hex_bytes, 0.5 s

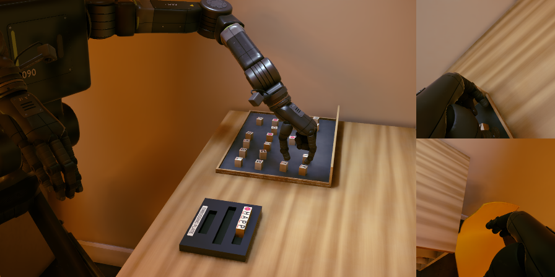R -251 374 696, 0 100 0, 81 0 -59, 96, tips 15 -12 123, 21 106 124, 4 106 125, -13 107 122, -28 104 102. L 223 545 1110, 0 100 0, -91 0 41, 21, tips 15 -22 124, 15 -72 125, 6 -43 74, -10 -41 66, -22 -39 59. Base. Camera 619, 0 41 91, 100 0 0

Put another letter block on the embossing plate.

8047FD7FE8008008000008008008008008008008008008008008008008008008006107B18847FC80386DC8F800800800800800800800800800800800800800800800800800800
